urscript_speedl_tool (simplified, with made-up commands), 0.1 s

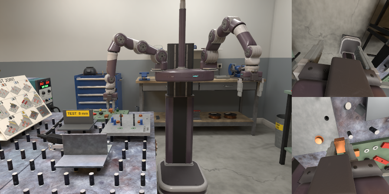R -257 362 1379, -2 100 1, -100 -2 2, 28. L 559 202 1055, 0 100 0, -100 0 3, 94. Base. Camera 481, 0 19 98, 100 2 0

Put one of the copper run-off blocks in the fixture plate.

right: speedl(in_tool([0.180, -0.063, -0.011, 0.06, 0.01, 0.01]), a=5)
right: rq_move(212)
left: speedl(in_tool([0.000, 0.000, 0.000, 0.00, 0.00, 0.00]), a=5)
left: rq_move(0)
set_base([0.000, 0.000, 0.00])
